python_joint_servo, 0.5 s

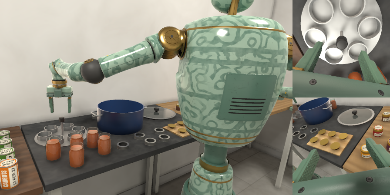R joints -28 58 7 114 146 -60 105, 325 -264 197, 34 89 -29, 93 -36 0, 90. L joints -25 64 38 68 100 -107 1, 221 718 138, 0 0 -100, 6 -100 0, 70. Torso joints 446. Base. Camera -808 419 479, 96 -11 -25, -10 -99 6
right.servo_j([-0.486, 1.005, 0.127, 1.990, 2.547, -1.040, 1.835])
right.gripper.move(0.090)
left.servo_j([-0.433, 1.111, 0.660, 1.194, 1.745, -1.860, 0.024])
left.gripper.move(0.070)
torso.move(0.446)
base.move(0.000, 0.000, 0.000)

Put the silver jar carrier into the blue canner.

right.servo_j([-0.495, 1.023, 0.126, 1.996, 2.565, -1.022, 1.815])
left.servo_j([-0.452, 1.116, 0.669, 1.200, 1.754, -1.852, 0.024])
torso.move(0.438)
